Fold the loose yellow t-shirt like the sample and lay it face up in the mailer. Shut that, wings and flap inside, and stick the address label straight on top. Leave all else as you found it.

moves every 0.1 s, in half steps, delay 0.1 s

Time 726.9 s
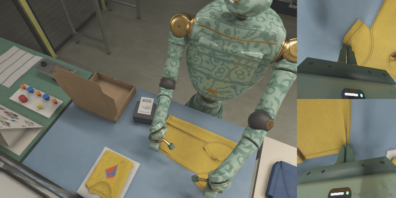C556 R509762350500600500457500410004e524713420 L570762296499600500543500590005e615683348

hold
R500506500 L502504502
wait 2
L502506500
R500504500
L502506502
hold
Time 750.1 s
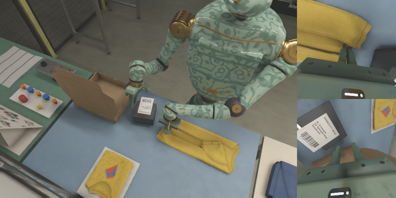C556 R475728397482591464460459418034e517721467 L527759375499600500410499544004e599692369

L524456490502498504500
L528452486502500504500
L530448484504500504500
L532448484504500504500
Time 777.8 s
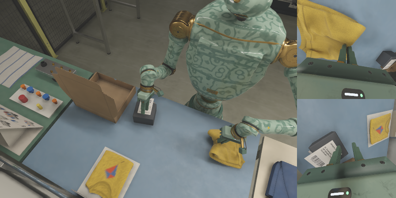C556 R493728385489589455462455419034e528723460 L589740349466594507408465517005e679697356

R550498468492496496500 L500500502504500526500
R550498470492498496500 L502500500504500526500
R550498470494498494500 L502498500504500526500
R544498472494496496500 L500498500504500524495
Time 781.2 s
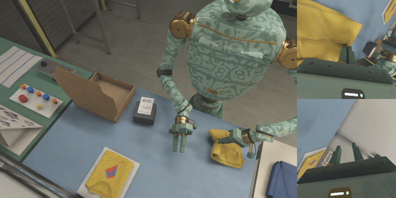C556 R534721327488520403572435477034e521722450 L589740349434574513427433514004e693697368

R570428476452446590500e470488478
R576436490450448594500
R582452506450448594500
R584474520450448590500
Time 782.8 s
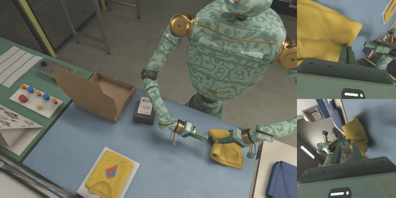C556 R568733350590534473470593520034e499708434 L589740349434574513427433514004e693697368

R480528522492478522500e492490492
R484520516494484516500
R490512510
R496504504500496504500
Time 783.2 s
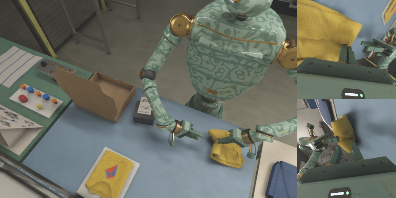C556 R564739354587546483455589509034e497706432 L589740349434574513427433514004e693697368

R500500502500498502500
hold
hold
R502502500500500498540 L500498502
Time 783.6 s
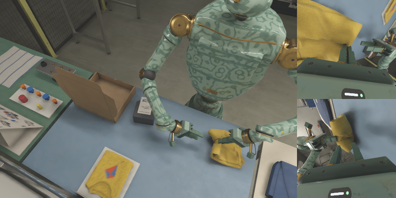C556 R564739354587547484454588509034e497706432 L589740349434574513427433514004e693697368

R504506498500500496540
R506512498498500492540 L500500502502500502500
R508516498498502490518 L500500500502500504500
R512518500498502488500 L500500500500500506500
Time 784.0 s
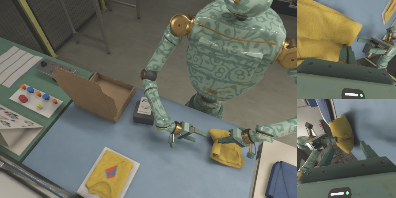C556 R565741354589543483458590508090e498707432 L589740349434574513428432514004e693697368

R516518498496500486500 L500502502500500506500
R518518496496500486500 L500504502500500506500
R518514496498500486500 L500504500502500506500
R520510498498500488500 L500504500502498506500
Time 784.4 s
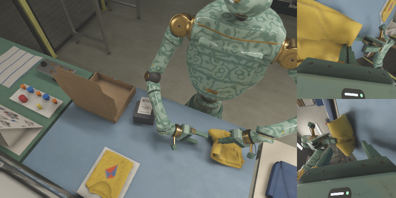C556 R569745353593532483468595506090e505711432 L589741349430570514431429513004e694698369

R522508496498500490500 L498506502
R524506496498500494500 L496510502500500506500
R528504496500500496500 L496514502
R530504494500502496500 L496516502502500506500e494514514
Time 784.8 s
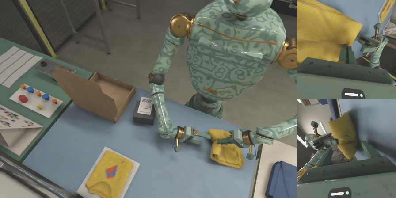C556 R573747352595527482473596505090e509713431 L588743350428568514433426512004e694698371

R528502494498502496500 L494518502502500506500
R526500496498500496500 L494516502500500506500
R522500498 L494514502500500504500
R520500498 L494514502
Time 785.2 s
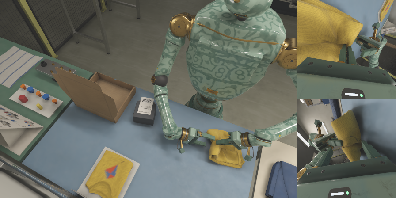C556 R580747351595524482476597504090e514714429 L587747350425565514436424512004e693702374

R518500496 L492514502
R516498496 L492514502
R514498498 L492512502
R512498498 L492510504
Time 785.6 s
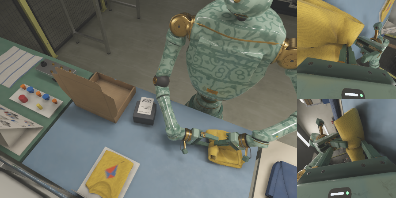C556 R583747350595524482476597504090e516714428 L585750350425565514436424512004e691703374

R510500500 L494508504
R506500500 L496508502
R504500500 L496506500
hold
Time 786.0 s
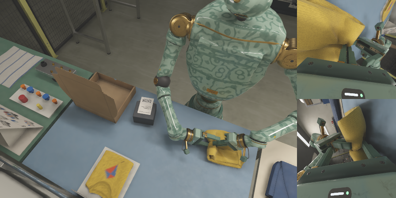C556 R585747350595524482476597504090e517714428 L584752350425565514436424512004e689704375

hold
L500498502
hold
L500500500500500500518
L500500500
L500498500
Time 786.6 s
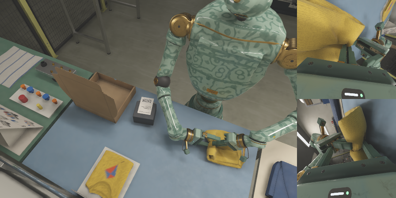C556 R585747350595524482476597504090e517714428 L584752350425565514436424512022e689705375

L500496500
L500494500500500502500
L502492500
L506490500
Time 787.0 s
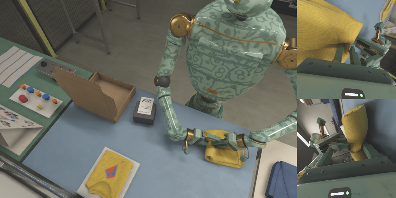C556 R585747350595524482476597504090e517714428 L584751350425564514437423512022e689704375

L512486498
L520480498
L526476496
L532472494
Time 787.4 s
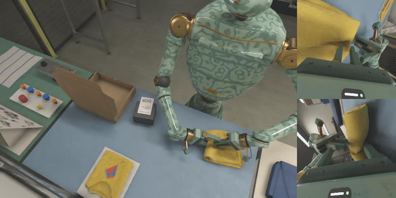C556 R585747350595524482476597504090e517714428 L586748350425564514437423512022e692702374

L538468494
L540466494
L536470492
L528478496
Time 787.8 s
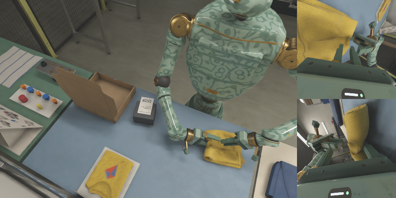C556 R585747350595524482476597504090e517714428 L594742348425564514437423512022e700695373

L514488498
L504496500
hold
hold
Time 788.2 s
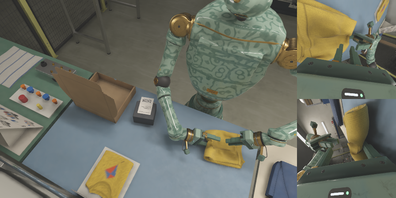C556 R585747350595524482476597504090e517714428 L598739348424564514437423512022e703691373

R504500500 L514490500498502496500
R506500500 L530480500496506492500
R508498500 L536476498498506490500
R508498500 L534478498498506492500
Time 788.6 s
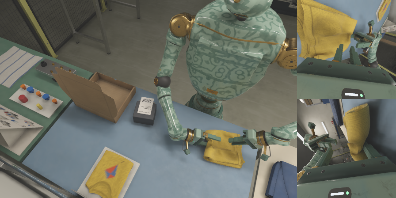C556 R586748350595524482476597504090e518714427 L603736347428568515434426515022e706686371

R508500500 L534478498498506492500
R508500500 L534476500498506490500
R508500500 L534476500498506490500
R506500500 L532480498498506492500
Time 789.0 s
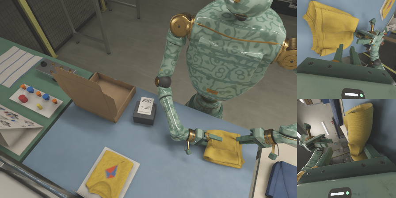C556 R588748349595524482476597504090e519715427 L611731347434573517430432519022e711677370

R504500500 L520486500
L506494502500502498500
hold
L500500500
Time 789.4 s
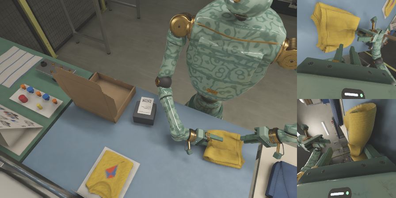C556 R588748349595524482476597504090e519715427 L613729347436574518428433520022e712673369

R500498500500500500460 L502500500
R500500502500500500460 L508498500500502498500
R498502502500500500460 L516496498500504498500
R498504500500500500460 L524494498498506498500
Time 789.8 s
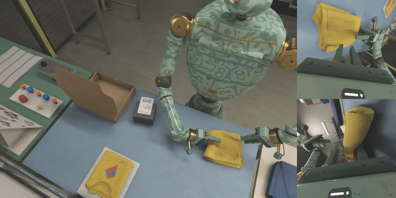C556 R588748350595524482476597504033e519715427 L615729347437575519428434521022e712672369

R498506500500500500467 L534492498498506496500
R500506502 L538490498498508494500
R498506502 L538490496498508494500
R498506500 L536492496498508496500
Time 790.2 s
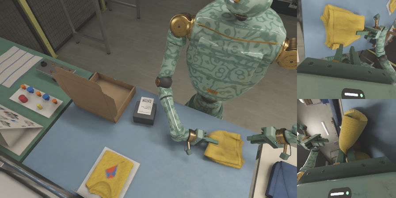C556 R588749350595524482476597504006e519715427 L623727346440578520427437526022e715663369

R498508500 L536492496500508496500
R498508502 L538490498500508494500
R498506502 L538490496498508494500
R498506502 L538490496498508494500
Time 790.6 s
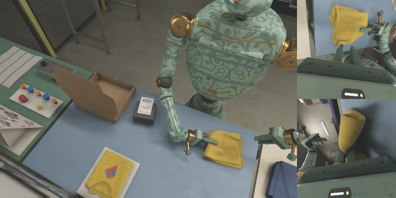C556 R587751350595524482476597505006e520715427 L630726345444580523427440531022e717657369

R500506500 L538492498498508496500
R500504500 L532492498500506496500
R500502500 L522494498500504496500
R498502500 L512496500
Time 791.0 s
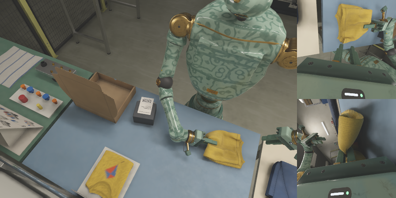C556 R587752350595524482476597504006e520715426 L637724344448582525426442535022e717647369

hold
L500500500
hold
hold
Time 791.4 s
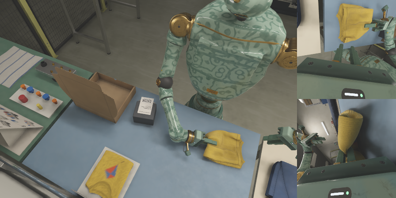C556 R587752350595524482476597504006e521715426 L638724344448582525426443535022e717645369

R502496502502500502500
R502490502502500508500
R502484502502500514500
R502480500504502518500
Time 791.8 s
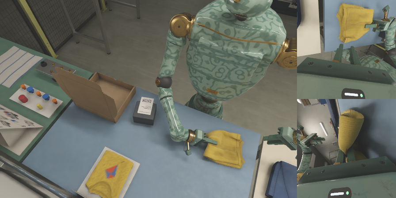C556 R587751350594528482472596506006e519715427 L638724344448582525426443535022e717645369

R504474500506502522500
R504470500506502524500
R504470500504502526500
R504468500504500526500
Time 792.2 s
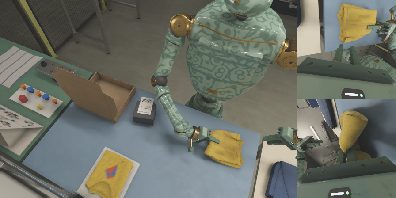C556 R588745350588544482457590510006e513712426 L638724344448582525426443535022e717645369

R504468500506502526500
R504470500508502528500
R504468502508504530500
R504468500508504530500
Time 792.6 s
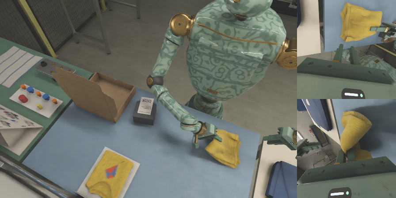C556 R589738349575564483438577515006e506704418 L638724344448582525426443535022e717645369

R506468500508504530500
R506468500508504530500
R504470502508506530500
R504470502508506530500
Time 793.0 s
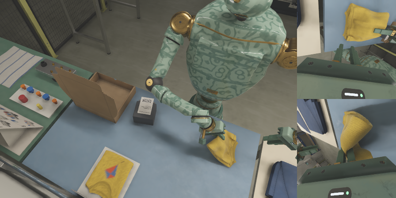C556 R591731349559579484424561522006e506695407 L638724344448582525426443535022e717645369

R502472502508504530500
R500472502510504530500
R496474504510506528500
R496476504510508526500
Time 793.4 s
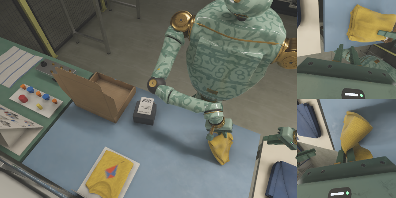C556 R591725350540591487414542529006e510684397 L638724344448582525426443535022e717645369

R496478504510508524500
R496478504510508524500
R494478504510508526500
R496480506510508526500
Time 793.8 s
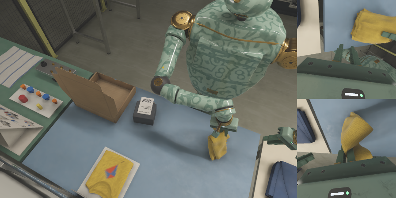C556 R590721351525597492410526536006e513677391 L638724344448582525426443535022e717645369

R496484506508508522500
R496486504508506520500
R496488504506506516500
R498492502504504512500
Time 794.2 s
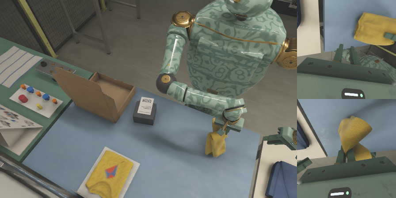C556 R589718352507600497410508542006e520665385 L638724344448582525426443535022e717645369

R498496502
hold
hold
hold
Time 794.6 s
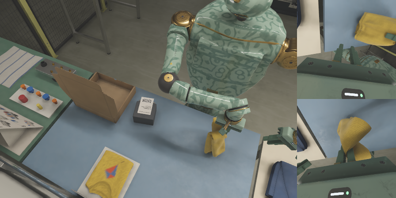C556 R589718352505600498410505543006e521664384 L638724344448582525426443535022e717645369

R500496502 L500496502
R500486502e500470498 L500486502e500488502
R500472500e502436498 L500472502e502480504
R500458500e504416500 L500458502e504472508
R500448502e504412502 L500448502e504464508
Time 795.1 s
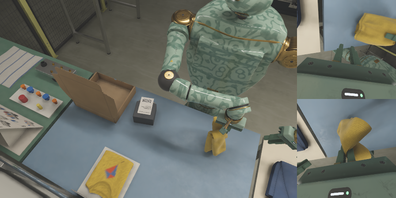C556 R589713352505600498410505543006e522652384 L638720344448582525426443535022e718641370

R500442502e504414502 L500444500e504460508
R500450502e504430504 L500452500e504466508
R500456500e506438504 L500456500e504470506
R498458500e506440504 L500458502e502470506
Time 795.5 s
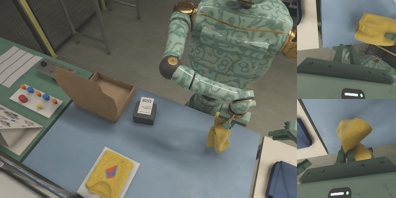C556 R589702352505600498410506543006e523636385 L638709344448582525426443535022e718633371

R498458500e504442504 L500458502e502470506
R498460502e506444504 L500460500e502470506
R500462502e506448504 L500462500e502472504
R500468500e508452504 L500468500e500476504
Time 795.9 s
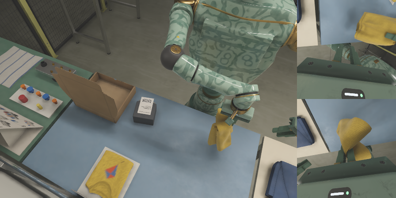C556 R589694352505600498410506543006e524624386 L638700344448582525426443535022e719627373

R500478500e508460502 L500480500e500486502
Re504482500
hold
R498498500
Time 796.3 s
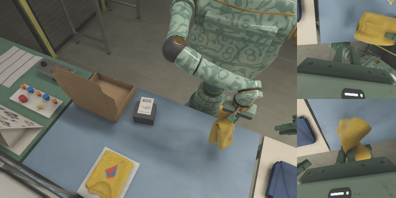C556 R589690352505600498410505543006e524619386 L638697344448582525426443535022e719625373

hold
hold
hold
hold
